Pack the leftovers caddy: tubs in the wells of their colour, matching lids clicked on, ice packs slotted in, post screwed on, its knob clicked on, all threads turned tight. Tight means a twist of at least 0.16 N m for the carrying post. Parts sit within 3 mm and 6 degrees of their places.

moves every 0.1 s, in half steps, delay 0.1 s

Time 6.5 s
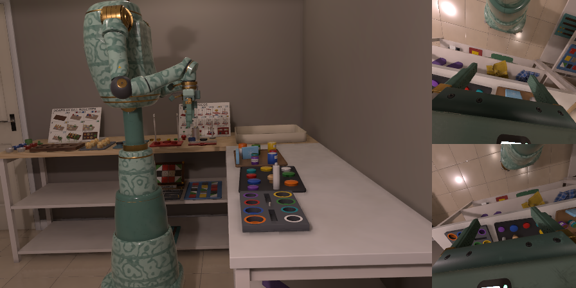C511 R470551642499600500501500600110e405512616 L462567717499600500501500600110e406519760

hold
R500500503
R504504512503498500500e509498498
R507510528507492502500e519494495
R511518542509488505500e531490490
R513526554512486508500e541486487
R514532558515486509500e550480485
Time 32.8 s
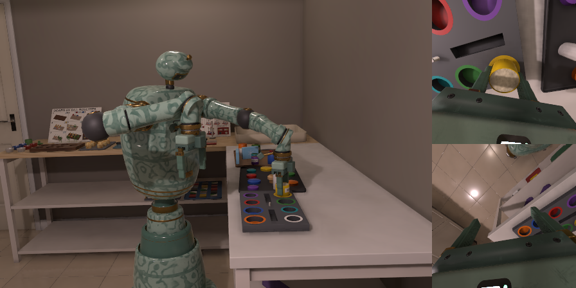C511 R477582536499600501550500587110e407539524 L559618584500600500550500587051e532553650

L501498502
L501500502500500500510
hold
L500498500
hold
L500494500
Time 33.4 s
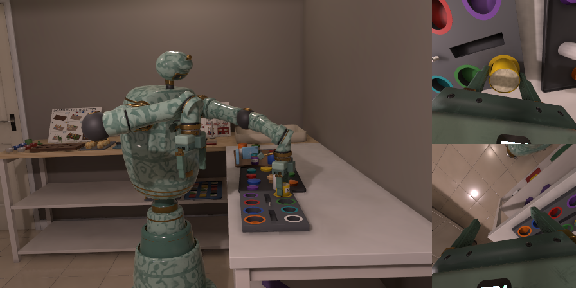C511 R477582536499600501550500587110e407539524 L560618584500600500550500587061e531553650

L498472501
L500444503
L503418513
L504406527e543444543
L513416557
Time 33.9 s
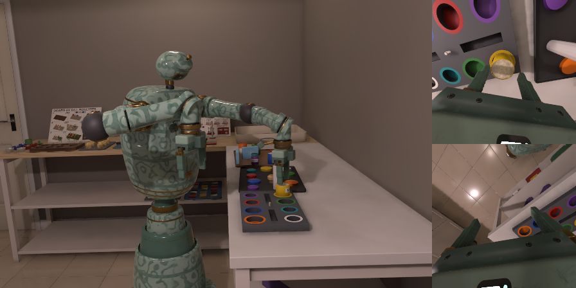C511 R477582536499600501550500587110e407539524 L560602587501600500550500587061e538544656

L519440583
L522466600
L523486610
L525496613
L525498613
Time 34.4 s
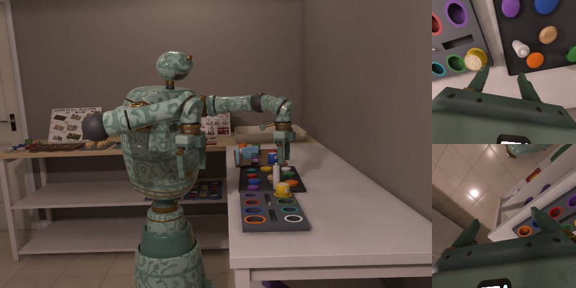C511 R477582536500600501550500587110e407539524 L566593612501600499550500587061e553538684

L524500612
L525500613503500503500
L525500613
L525498613
L524498612
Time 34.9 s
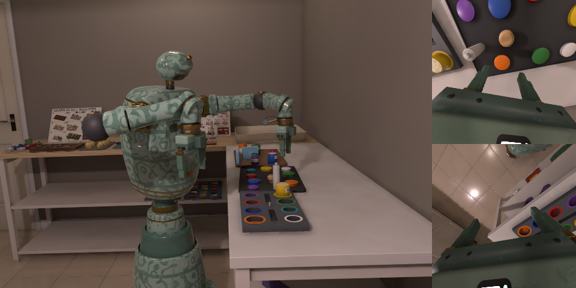C511 R477582536499600501550500587110e407539524 L573592642501600500550500587061e556538713

L524498612
L524500612
L524500612501500502500
L525500613
L524498612
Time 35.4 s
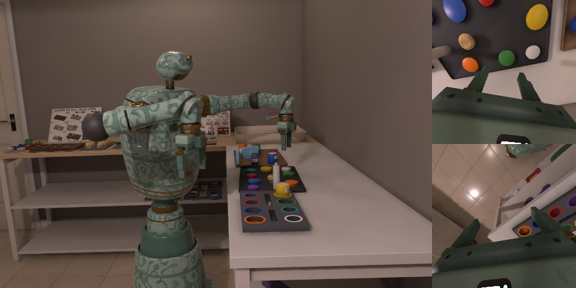C511 R477582536499600501550500587110e407539524 L580592672500600500550500587061e549539738

L526498611
L526498611
L524498612
L524498609
L524498609
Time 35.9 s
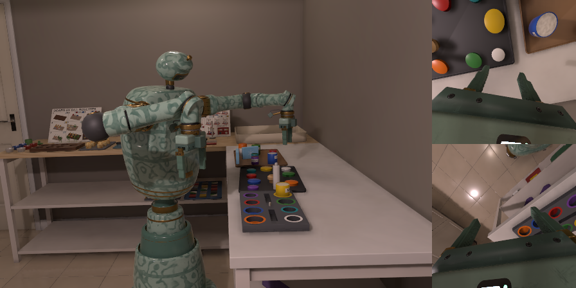C511 R477582536500600501550500587110e407539524 L587591702500600500550500587061e538541755

L524498609
L526498611500500500500
L526498611
L524498609
L526498608
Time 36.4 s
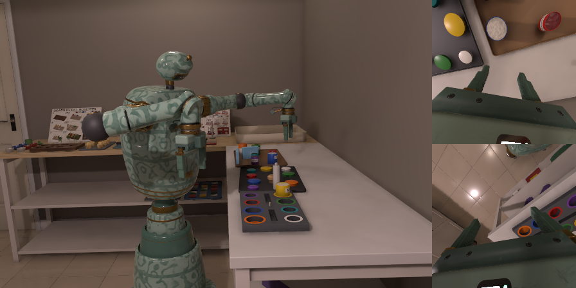C511 R477582536500600501550500587110e407539524 L594591732500600499550501586061e530541764

L526498608
L524496609
L524496609
L525498603
L521498583503500500500
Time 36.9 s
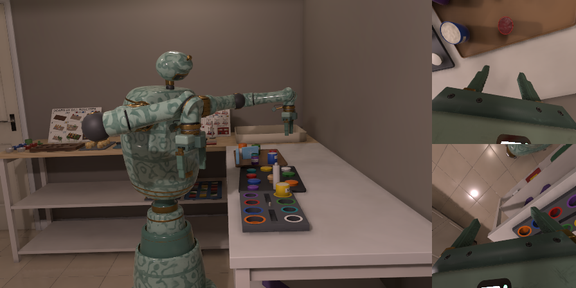C511 R477582536500600500550500587110e407539524 L601591761500600499550501587061e529541765

L515498560
L508498529
L503498510
hold
hold
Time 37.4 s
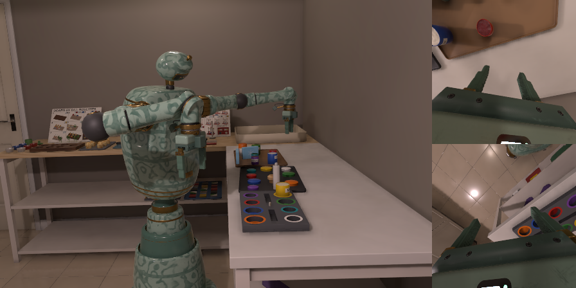C511 R477582536499600500550500587110e407539524 L603590770500600500550500586061e531541763

hold
hold
L500500497
hold
hold
L499498498
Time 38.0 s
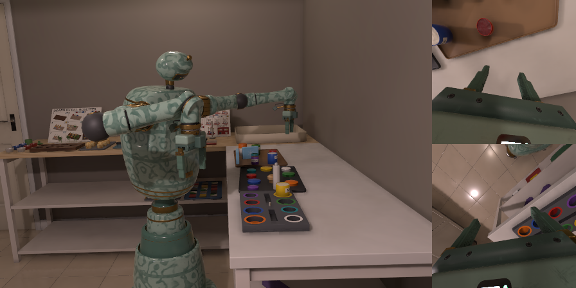C511 R477582536499600500550500587110e407539524 L603591769500600500550500587061e531541763

hold
hold
B502498502
B506491508
B511482516
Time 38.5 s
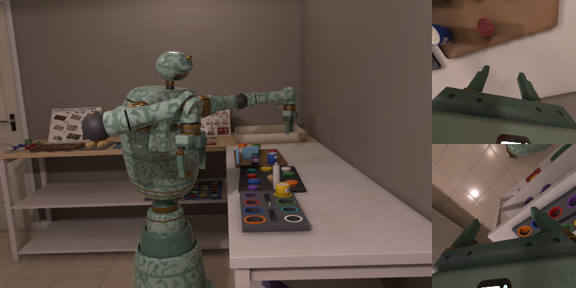C511 R478582536500600500549500587110e408539522 L603591769500600500550500587061e530541762

B516474525
B521467531
B525462536
B527460539
B527459539
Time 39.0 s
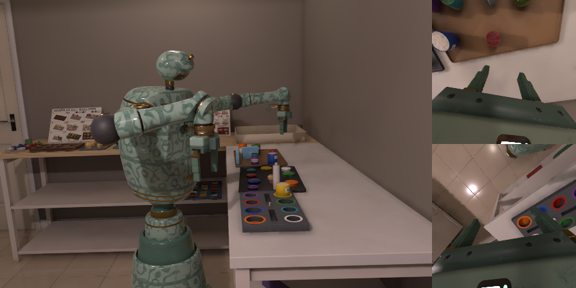C511 R492582521499600500540500592110e427539499 L591590767500600500540500592061e519541752

B525461537
B522466533
B519471527
B514479519
B507488511
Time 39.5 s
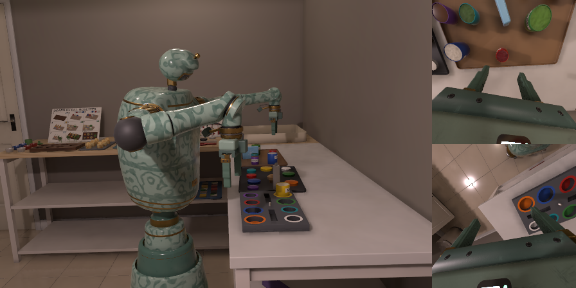C511 R511582508499600500528500596110e446539479 L579590764500600500529500596061e510541741

hold
hold
hold
hold
hold
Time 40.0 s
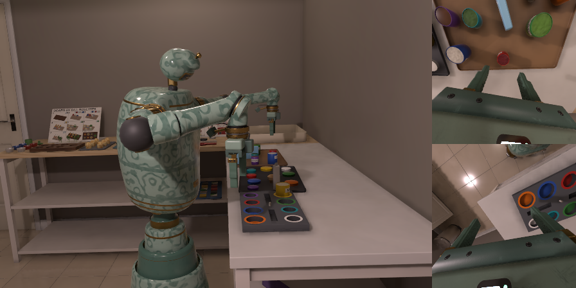C511 R513582507499600500527500596110e447539478 L578591764500600500527500596061e510541740

hold
hold
hold
hold
R492500484 L500520500500506500494
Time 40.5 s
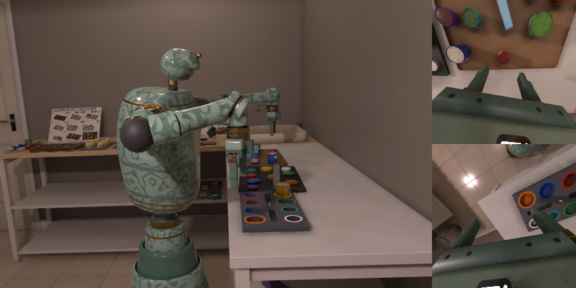C511 R513582507499600500527500596110e447539478 L578591764500600500527500596061e510541740

R484498464499500498500 L500544500500512500500
R474498446 L500564500500518500500
R468498433 L500574500499522498500
R466500427 L500564500499518498500
R469498430 L500546500500510500500
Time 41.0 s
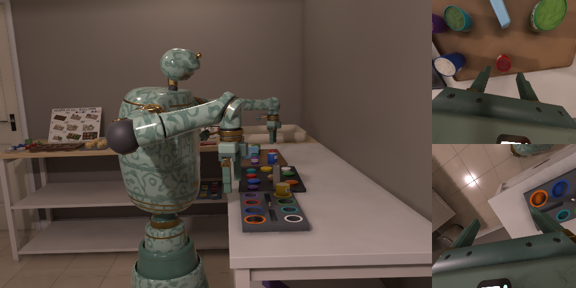C511 R506582492500600500527500596110e436540477 L578607764500600500542500591055e510545740

R473498445 L500526500500504500500
R481500461 L498510501
R490500482 L498502501
hold
R500498500
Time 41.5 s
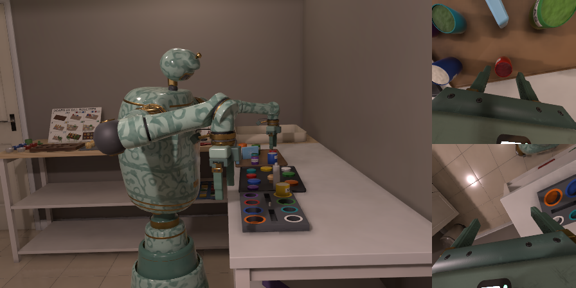C511 R502582483500600500527500596110e431540478 L578610764500600500543500590055e511546739

hold
L499502498
L499522498
L502542499
L502544499
L502532499
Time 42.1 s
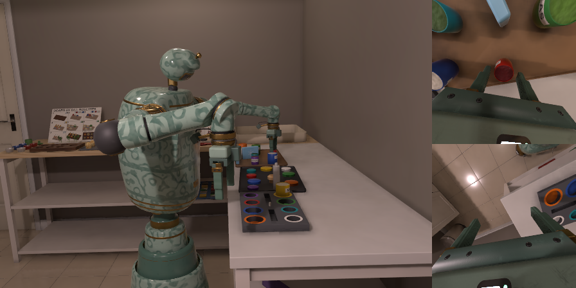C511 R502582483500600500527500596110e431540478 L578617763500600500543500590055e512548738

L500516500
hold
hold
L497498500502502499460
L497498500502502499460
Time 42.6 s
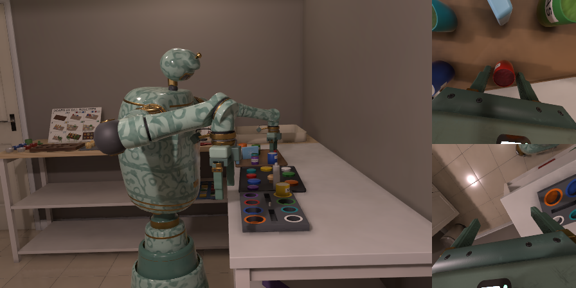C511 R502582483500600500527500596110e431540478 L578620763500600500544500590044e512548738

L498498501500500500460
L500498500500500500490
L500496500500500500490
L498480501500500500490
L500464500
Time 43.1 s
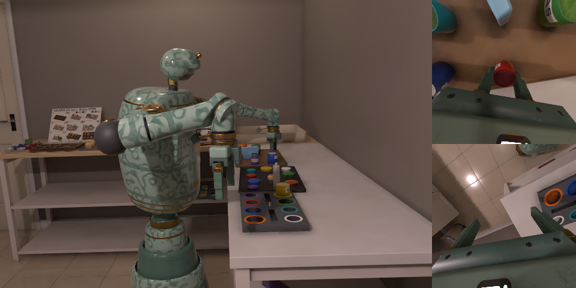C511 R502582483500600500527500596110e431540478 L578618763500600500544500590039e512548739

L500456500
L500458500
L500474500
L500490500
hold
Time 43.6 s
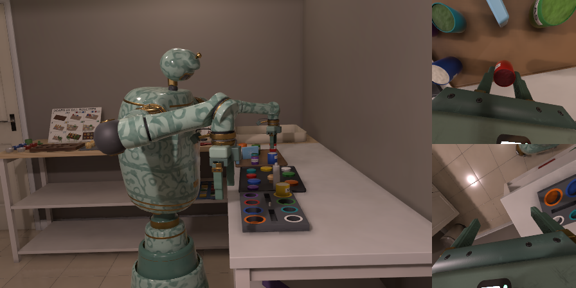C511 R502582483500600500527500596110e431540478 L578610763500600500544500590039e511546739

hold
L496476493
L494452479
L485442453
L479450424
L474466405
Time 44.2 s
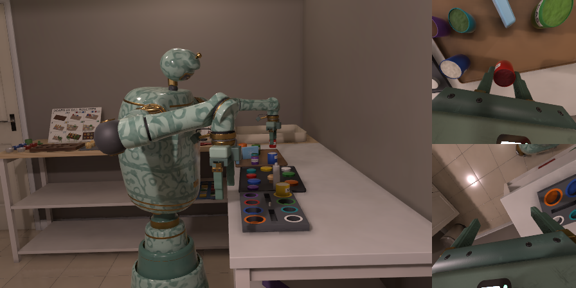C511 R502582483500600500527500596110e431540478 L577601756501600501544499590039e504542743

L472484396497502503500
L472496393
L471502392498502501500
L471504392
L471504392
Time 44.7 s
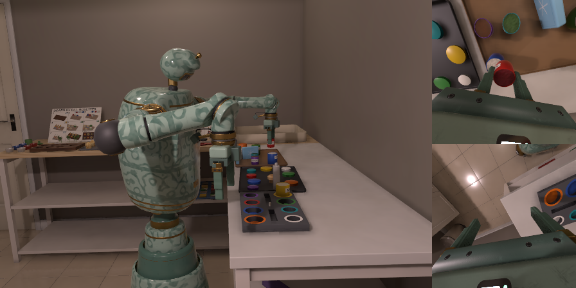C511 R502582483500600500527500596110e431540478 L569598728501600501545499589039e499541745

L471504392
L470504393498502501500
L471504392
L471506392498502501500
L472506393e546504481
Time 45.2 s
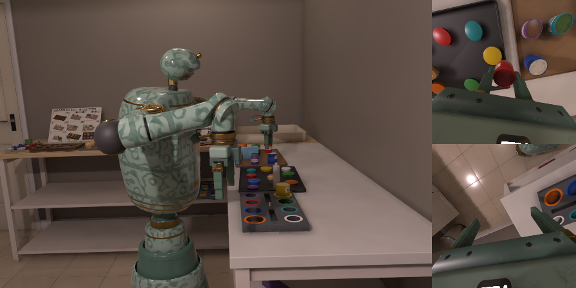C511 R502582483500600500527500596110e431540478 L562599700500600501546499589039e505543742

L472504393498502501500
L472502393
L470504393498502501500
L471504395
L472504393497502500500
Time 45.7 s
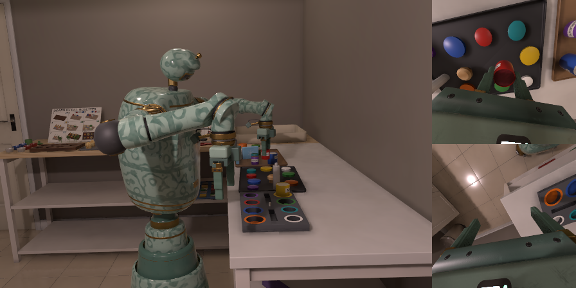C511 R502582483500600500527500596110e431540478 L555600671500600501547499588039e522545732

L474504395
L472502396
L471504395500502500500
L472504393
L474504395
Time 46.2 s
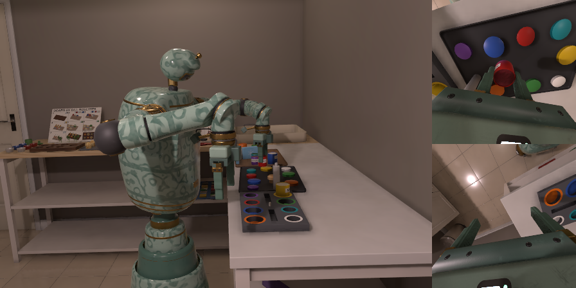C511 R502582483500600500527500596110e431540478 L547602642500600501548499588039e540546711

L474502395499502498500
L471502395
L471504395
L474504395497502500500e521508395
L474504395e512510395
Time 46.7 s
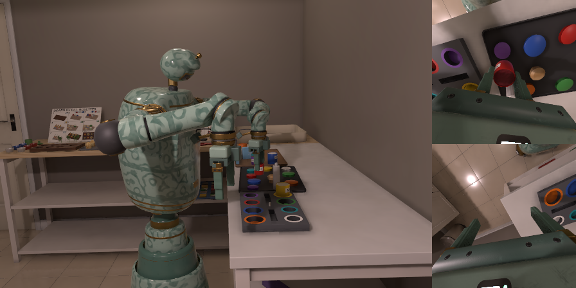C511 R502582483500600500527500596110e431540478 L540603614500600501549499587039e549546682

R498500501 L474504395e504506391
L474504395e496504390
L472504393497502500500e488506394
L472506393e481508397
L475508397499502498500e472512399
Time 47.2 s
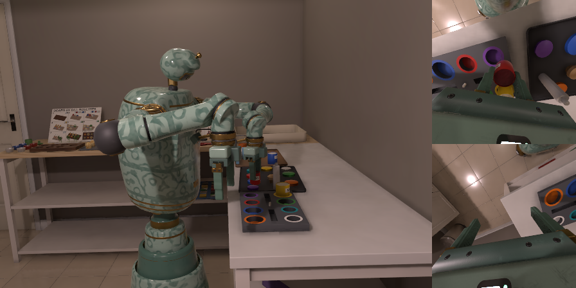C511 R502582483500600500527500596110e431540478 L532605585500600501550500586039e548547652

L476512404
L482520427
L489524455497502500500
L496518480
L502510496
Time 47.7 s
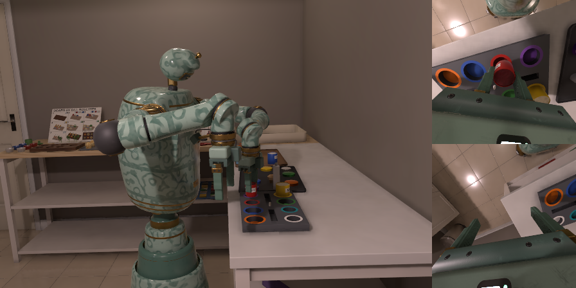C511 R502582483500600500527500596110e431540478 L527609565500600501551499586039e541551636

hold
hold
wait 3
L500498503
hold
hold
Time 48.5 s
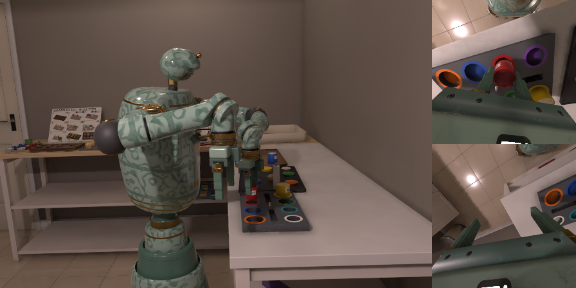C511 R502582483500600500527500596110e431540478 L528610566500600500552500586039e541551636

hold
L499510498
L499522498
L499526498
L499524498
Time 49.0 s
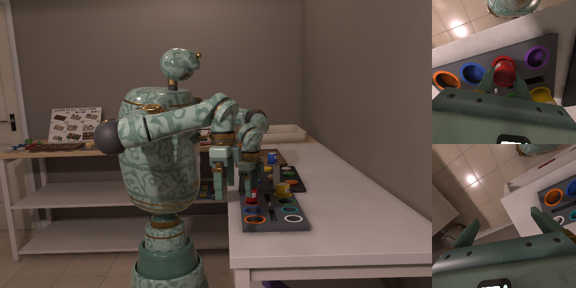C511 R502582483500600500527500596110e431540478 L528614565500600500552500586039e541554636

L500524500
L498524501
L498514501
hold
hold
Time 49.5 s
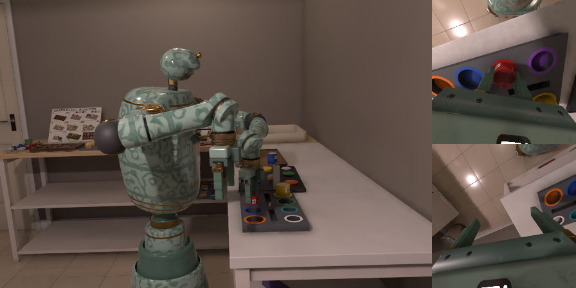C511 R502582483500600500527500596110e431540478 L528619565500600500552500586039e540557636

L498500501500500500511
hold
hold
hold
L501486502
L501462504
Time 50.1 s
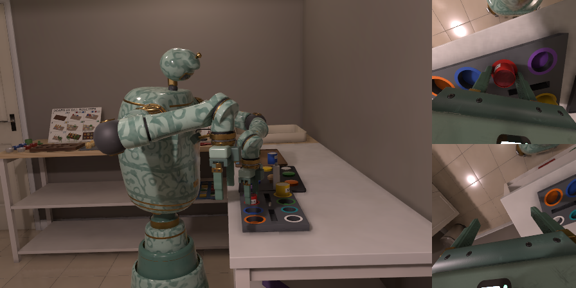C511 R502582483500600500527500596110e431540478 L527619565500600500552500586050e540556636

L503448526500500500518
L508452563
L512466594e537478586
L515480607e533486597
L513488608501502502500e525492601
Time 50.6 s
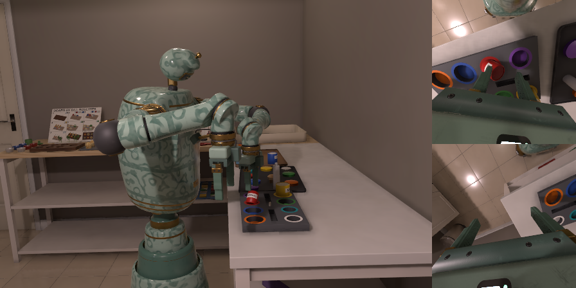C511 R502582483500600500527500596110e431540478 L529608580501600499552500586059e548549653

L512492609e518494607
L512496609e509496606
L513496611e500496608
L514496610e492498610
L513498608501502502500
